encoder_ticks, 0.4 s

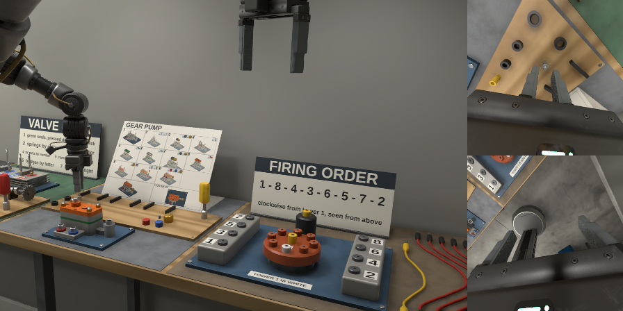R joints -31 146 41 90 -83 45 128, 499 -389 486, 0 0 -100, 0 -100 0, 110. L joints 89 61 -120 92 -59 -1 -94, 460 503 54, 0 0 -100, 56 83 0, 23. Torso joints 866. Camera 36 -891 484, 60 77 -22, 79 -61 3
1695,3711,2511,3073,1099,2565,3501,110,3064,2747,677,3094,1377,2031,979,23,866

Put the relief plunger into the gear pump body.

1695,3711,2511,3072,1099,2565,3501,110,3048,2743,683,3085,1385,2028,1018,23,866
